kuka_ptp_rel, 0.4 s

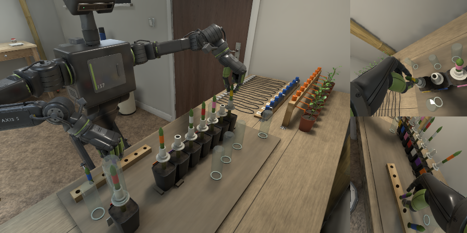R joints 81 74 -84 130 78 -53 14, 392 -202 79, 0 0 -100, 71 71 0, 13, tips 15 27 125, 15 67 126, 6 43 74, -10 40 66, -22 39 60. L joints 102 51 -85 98 67 -85 60, 561 268 211, -1 0 -100, -97 -25 0, 2, tips 15 -34 124, 16 -58 125, 7 -44 66, -10 -41 59, -21 -41 54. Torso joints 395. Base. Camera 880 -413 520, -59 63 -51, 74 67 -3

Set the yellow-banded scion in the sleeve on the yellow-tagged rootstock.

R: PTP_REL {A1 -0.07, A2 -0.12, A3 -0.03, A4 -0.04, A5 -0.16, A6 0.04, A7 0.11}
R: GRIP(4.6)
R: SET_thumb({thumb_x 0.1, thumb_y 5.9, thumb_z 0.0})
R: SET_index({index_x 0.8, index_y -6.5, index_z 0.3})
L: PTP_REL {A1 1.84, A2 0.01, A3 -2.06, A4 -0.09, A5 1.03, A6 0.72, A7 0.28}
L: GRIP(1.3)
L: SET_thumb({thumb_x -0.9, thumb_y 7.9, thumb_z 2.2})
L: SET_index({index_x -0.9, index_y -7.2, index_z 2.0})
L: SET_ring({ring_x 0.1, ring_y 0.5, ring_z -0.4})
